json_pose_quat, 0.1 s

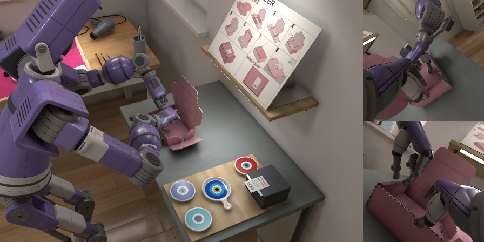R 533 40 835, 46 16 -87, 84 26 49, 41, tips 17 10 124, 15 89 125, 6 44 74, -10 40 66. L 506 122 872, 18 -9 -98, -7 99 -10, 9, tips 14 -26 124, 16 -55 124, 7 -46 63, -10 -42 57. Base. Camera 45 -1029 1891, 33 67 -66, 90 -44 0
{"right": {"position": [0.533, 0.040, 0.835], "rotation": [0.143, 0.574, 0.779, 0.207], "gripper": 0.041, "thumb": [0.017, 0.010, 0.124], "index": [0.015, 0.089, 0.125], "middle": [0.006, 0.044, 0.074], "ring": [-0.010, 0.040, 0.066]}, "left": {"position": [0.506, 0.122, 0.872], "rotation": [0.086, -0.039, 0.994, -0.048], "gripper": 0.009, "thumb": [0.014, -0.026, 0.124], "index": [0.016, -0.055, 0.124], "middle": [0.007, -0.046, 0.063], "ring": [-0.010, -0.042, 0.057]}, "base": [0.000, 0.000, 0.000]}

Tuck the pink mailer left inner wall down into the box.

{"right": {"position": [0.533, 0.039, 0.824], "rotation": [0.146, 0.575, 0.778, 0.206], "gripper": 0.055, "thumb": [0.017, -0.004, 0.123], "middle": [0.007, 0.044, 0.074], "ring": [-0.010, 0.040, 0.065]}, "left": {"position": [0.513, 0.139, 0.887], "rotation": [0.071, -0.096, 0.989, -0.093], "gripper": 0.001, "thumb": [0.015, -0.035, 0.123], "index": [0.016, -0.054, 0.124], "middle": [0.006, -0.044, 0.074], "ring": [-0.010, -0.040, 0.066]}}
